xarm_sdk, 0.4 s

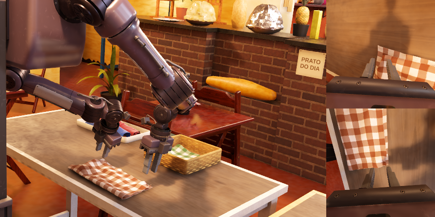R 456 -80 73, -10 14 -98, 99 -3 -11, 30. L 459 175 60, 17 44 -88, 5 -90 -44, 30. Base. Camera -608 -1054 667, 73 64 -25, 67 -73 8
right.set_servo_cartesian([456.3, -79.8, 73.3, -173.6, -7.9, 87.3])
right.set_gripper_position(233)
left.set_servo_cartesian([458.7, 175.2, 60.3, -153.7, -10.1, -1.9])
left.set_gripper_position(231)
base.move(0.0, 0.0, 0.0)

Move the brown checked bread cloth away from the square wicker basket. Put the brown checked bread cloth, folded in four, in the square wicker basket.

right.set_servo_cartesian([457.2, -78.4, 73.1, -173.6, -7.9, 87.3])
left.set_servo_cartesian([449.5, 158.0, 59.7, -153.7, -10.1, -1.9])
base.move(9.9, 16.8, 0.0)
